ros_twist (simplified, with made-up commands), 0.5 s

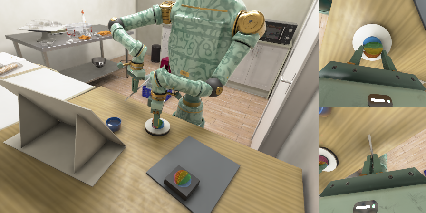R 386 -149 97, 10 -2 -99, -23 -97 0, 6. L 448 74 49, 1 0 -100, 84 54 1, 52. Base. Camera 967 501 554, -66 -53 -54, -66 75 7

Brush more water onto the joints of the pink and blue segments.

right_twist: {linear: {x: 0.091, y: 0.027, z: 0.011}, angular: {x: -0.01, y: 0.07, z: 0.59}}
right_gripper: {position: 0.000}
left_twist: {linear: {x: 0.002, y: -0.002, z: 0.001}, angular: {x: 0.02, y: 0.06, z: 0.00}}
left_gripper: {position: 0.051}
cmd_vel: {linear: {x: 0.000, y: 0.000}, angular: {z: 0.000}}
